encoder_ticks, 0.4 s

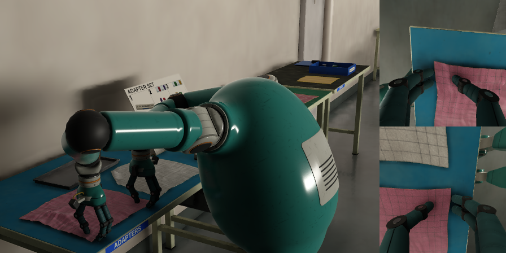R joints 100 14 -77 99 79 -89 -78, 330 121 817, -2 0 -100, -100 -4 2, 34, tips 0 -26 145, 12 25 147, -12 25 147. L joints 74 104 -76 134 -96 63 52, 329 359 816, -1 0 -100, 100 3 -1, 34, tips 0 26 145, 12 -26 147, -12 -25 146. Torso joints 424. Base. Camera -561 1276 1481, 50 -82 -28, -85 -52 -2
3188,2212,1174,3170,2943,1037,1166,34,0,-26,145,12,25,147,-12,25,147,2891,3233,1188,3570,958,2768,2645,34,0,26,145,12,-26,147,-12,-25,146,424,0,0,2048

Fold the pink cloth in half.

3194,2216,1183,3173,2953,1030,1165,35,0,-26,146,12,26,147,-12,26,147,2894,3250,1195,3585,974,2773,2640,36,0,27,146,12,-25,147,-12,-26,147,424,0,0,2048
